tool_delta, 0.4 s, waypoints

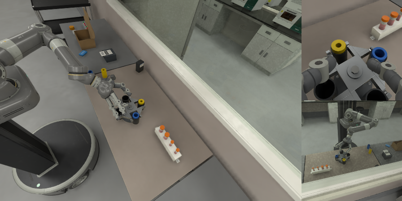R -71 629 484, 83 56 -7, -8 1 -100, 51, tips 0 -38 176, 30 121 160, 0 36 178, -30 125 157. Camera 788, 9 79 60, 99 -11 0

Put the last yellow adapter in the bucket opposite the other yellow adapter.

R452373411478497513501t500500500i500504497m500500500r500500500
